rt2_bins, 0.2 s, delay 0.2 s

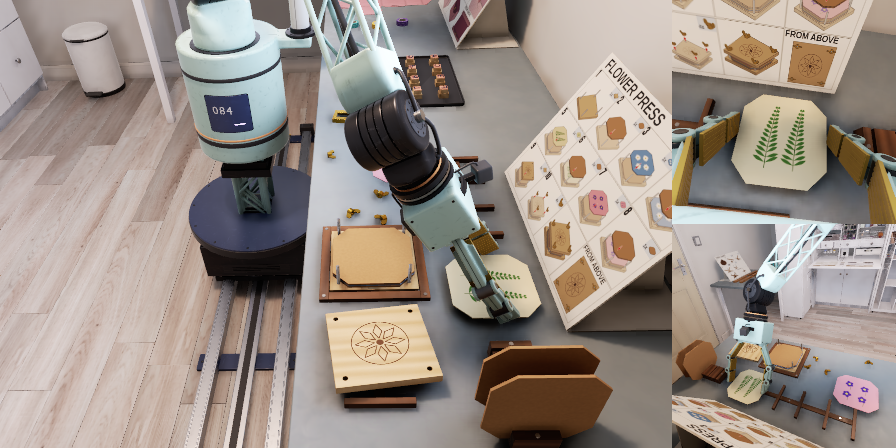R 874 589 30, 0 55 -84, 100 0 0, 139. Base. Camera 1473 363 674, -75 -4 -65, -2 100 -4

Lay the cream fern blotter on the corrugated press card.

0 122 110 150 128 128 128 65 128 128 128
